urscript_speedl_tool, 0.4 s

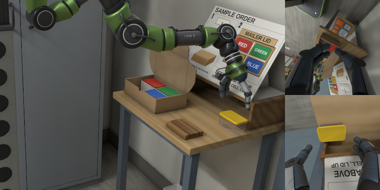R 382 587 1453, 15 98 9, -51 0 86, 107, tips 0 -63 145, 12 61 147, -12 61 147. L -44 469 1903, 19 91 -37, 60 19 78, 10, tips 0 14 145, 12 -13 146, -12 -13 146. Base. Camera 706, 3 38 93, 100 -7 0

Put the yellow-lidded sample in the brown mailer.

speedl(in_tool([0.008, -0.001, 0.032, 0.01, 0.01, 0.00]), a=5) # right
rq_move(31) # right
set_thumb([0.000, -0.007, 0.000]) # right
set_index([0.000, 0.004, 0.000]) # right
set_middle([0.000, 0.004, 0.000]) # right
speedl(in_tool([0.000, 0.000, 0.000, 0.00, 0.00, 0.00]), a=5) # left
rq_move(234) # left
set_thumb([0.000, 0.000, 0.000]) # left
set_index([0.000, 0.000, 0.000]) # left
set_middle([0.000, 0.000, 0.000]) # left
set_base([0.000, 0.000, 0.000])
